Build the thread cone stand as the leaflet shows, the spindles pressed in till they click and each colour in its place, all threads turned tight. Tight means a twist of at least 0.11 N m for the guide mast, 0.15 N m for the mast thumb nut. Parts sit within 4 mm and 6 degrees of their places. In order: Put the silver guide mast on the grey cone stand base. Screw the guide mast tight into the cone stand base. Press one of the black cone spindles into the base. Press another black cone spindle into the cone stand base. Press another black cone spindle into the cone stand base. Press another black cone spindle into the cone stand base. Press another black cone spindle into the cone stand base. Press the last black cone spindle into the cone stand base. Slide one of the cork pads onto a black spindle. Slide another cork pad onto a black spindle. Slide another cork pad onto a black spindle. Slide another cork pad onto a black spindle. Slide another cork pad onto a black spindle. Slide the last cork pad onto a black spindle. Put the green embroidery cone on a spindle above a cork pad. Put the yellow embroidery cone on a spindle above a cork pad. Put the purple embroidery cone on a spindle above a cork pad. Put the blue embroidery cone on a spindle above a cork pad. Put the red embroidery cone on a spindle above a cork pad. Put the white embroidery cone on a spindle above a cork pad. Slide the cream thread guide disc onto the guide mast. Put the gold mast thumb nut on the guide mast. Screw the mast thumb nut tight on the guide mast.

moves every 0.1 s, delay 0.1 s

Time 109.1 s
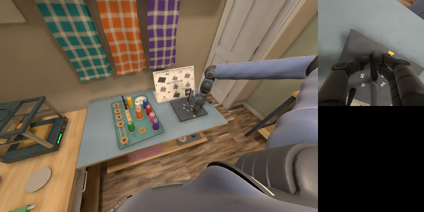C547 R584679405500600500425500433006t500485676i515515677m485511677e658546342

R500509499t500517493i500487496m500489496
R500502499t500520491i500484494m500486494
R500496499t500521490i500483494m500485494
R499496499
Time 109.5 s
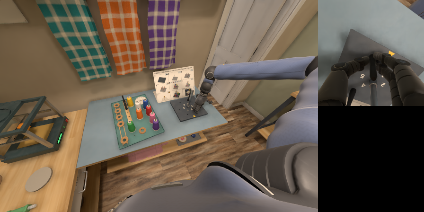C547 R584678405500600500425500433005t500485675i515515677m485511677e658546342

R499496498
Rt500519491m500485493
Rt500518492i500484494m500486494
Rt500514494i500488496m500490496
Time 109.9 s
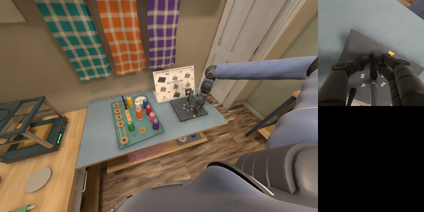C547 R584678404500600500425500434005t500485676i515515677m485511677e658546341

R499496499t500505498i500496499m500497499
R499495499t500500499i500501500m500501500
R499495499t500498500i500502500m500502500
R499491499t500497499i500503499m500503499
R499477498t500497500i500503500m500504500
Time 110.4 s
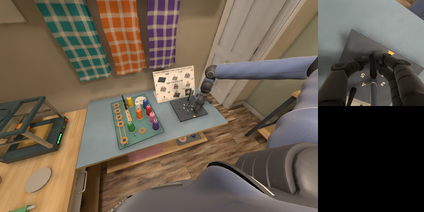C547 R584677404500600500425500433010t500483676i515518678m485513677e658545341

R499463498i500503500e505490493
R497453498t500498501m500506501e505487493
R493449497t500497501e503487495
R484450493e499487500
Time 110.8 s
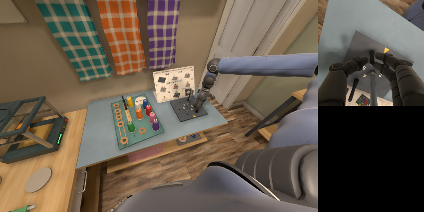C547 R583661404500600501425500433017t500480676i515521678m485518678e661541337

R472456490499501500500t500497500i500501500m500503500e493485507
R460469487499503500500t500498500e484486517
R452482485499504499500e478486524
R448493485499504499500
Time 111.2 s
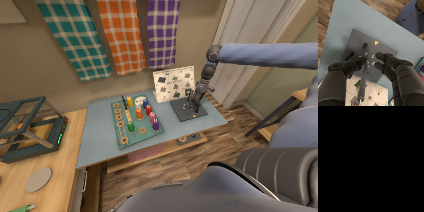C547 R569645400499600501423500436022t500477676i515521678m485522678e655534343

R447498486499504500500e468485530
R447501489499504500500e464481531
R447501492500504500500e462485531
R445501496500504501500e458489531
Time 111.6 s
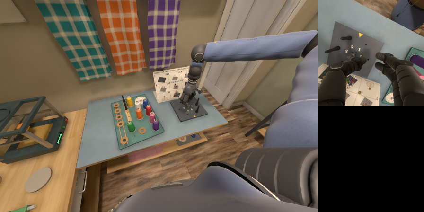C547 R547645395501600500420501441022t500477676i515522678m485522678e638526358

R446501499500504501500
R446501502500505501500
R446501504500505501500
R446500506500504501500e453498525
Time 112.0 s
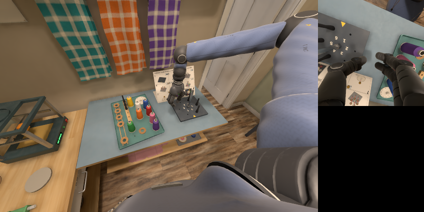C547 R523646396500600500416500447022t500477676i515522678m485522678e618524371

R447500508500504501500e452499523
R447500508501504500500e454501521
R446501508501504500500e453501519
R446501508501504501500e452503517
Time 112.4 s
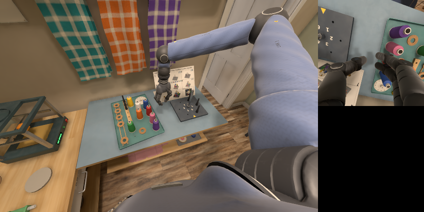C547 R501647400501600500412500452022t500477676i515522678m485522678e596522381

R447500509501504501500e452505515
R448501508500504501500e452506513
R447501508500505501500e451506511
R447500509501505501500e451507509
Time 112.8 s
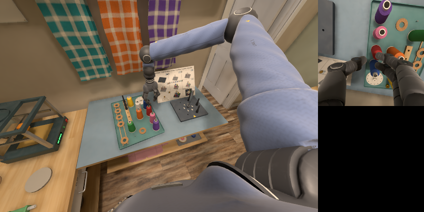C547 R475648405500600499409500459022t500477676i515522678m485522678e574524387

R447501508501504500500e450507507
R447501507501504500500e450507505
R446500508501504501500e450507503
R446501508501504501500
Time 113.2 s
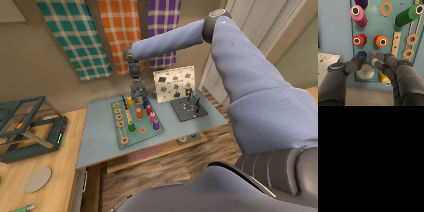C547 R455649408501600499407500464022t500477676i515522678m485522678e551525389

R448502508501504500500
R448506508501504500500
R451510508501504501500
R463517505e462516496
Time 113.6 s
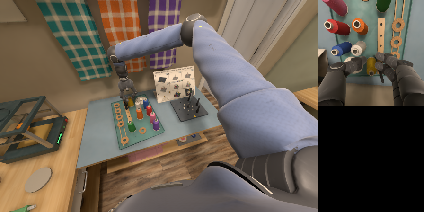C547 R430652413501600499404500470022t500477676i515522678m485522678e529531388

R479519503
R491512501
hold
hold
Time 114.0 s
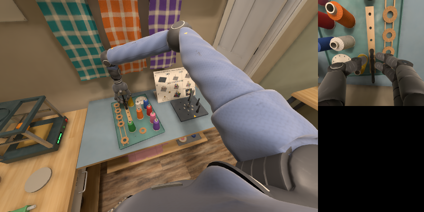C547 R424658414500600499404500471022t500477676i515522678m485522678e523534387

hold
R499514498
R500530498
R500538499
